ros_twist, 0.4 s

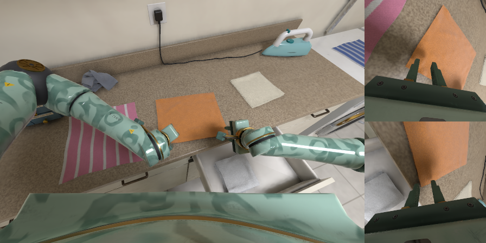R 379 -190 932, 56 11 -82, 81 14 57, 30. L 361 63 951, 58 -5 -81, 46 -81 37, 30. Base. Head 0 58. Camera 105 0 1461, 53 0 -85, 0 -100 0

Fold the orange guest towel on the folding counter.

right_twist: {linear: {x: 0.012, y: 0.002, z: 0.009}, angular: {x: 0.00, y: 0.07, z: 0.00}}
right_gripper: {position: 0.030}
left_twist: {linear: {x: 0.009, y: 0.002, z: 0.008}, angular: {x: -0.23, y: 0.08, z: 0.36}}
left_gripper: {position: 0.030}
cmd_vel: {linear: {x: 0.000, y: 0.000}, angular: {z: 0.000}}
head: {pan: 0.00, tilt: 0.00}
